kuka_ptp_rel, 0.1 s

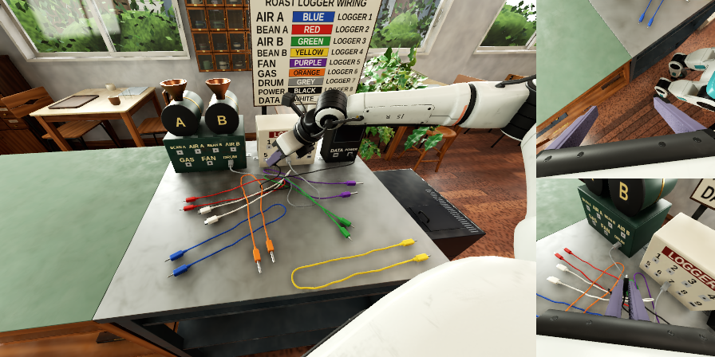R joints 120 66 -124 111 -102 47 36, 569 -294 959, 60 17 -79, 26 -97 -1, 12. L joints 94 97 -68 121 -70 98 -22, 327 393 1021, 16 -20 -97, -77 -64 0, 128. Torso joints 323. Base. Head -29 40. Camera 144 -41 1302, 67 -37 -64, -49 -87 0

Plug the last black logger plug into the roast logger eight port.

R: PTP_REL {A1 -1.16, A2 2.18, A3 1.58, A4 1.17, A5 -2.88, A6 2.57, A7 3.51}
R: GRIP(0.0)
L: PTP_REL {A1 0.00, A2 0.02, A3 0.00, A4 0.08, A5 -0.01, A6 -0.03, A7 0.05}
